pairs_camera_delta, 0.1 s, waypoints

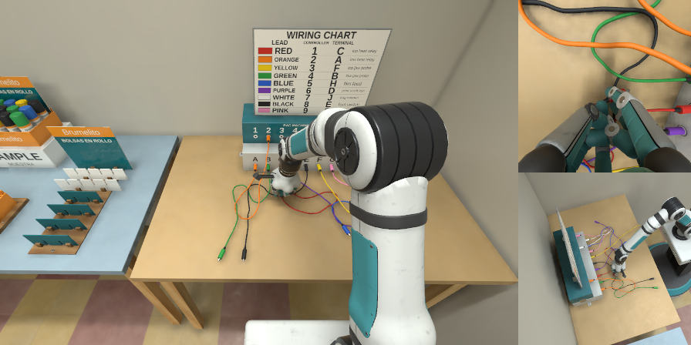R 84 84 893, -6 61 79, 78 -47 41, 20, tips 0 25 108, 17 -8 153, 9 15 152, 4 -12 124, 23 9 79. Base. Head 0 45. Camera 1557, 0 -71 -71

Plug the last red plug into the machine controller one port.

position x=-1 y=+0 z=-1 rotation rx=+0.1 ry=+0.1 rz=+0.1 grip=+5 thumb thumb_x=+0 thumb_y=+4 thumb_z=-8 index index_x=-3 index_y=+6 index_z=-3 middle middle_x=+1 middle_y=-7 middle_z=-3 ring ring_x=+9 ring_y=-5 ring_z=-12 little little_x=-2 little_y=-3 little_z=+14 | head pan=-0.5 tilt=+0.4
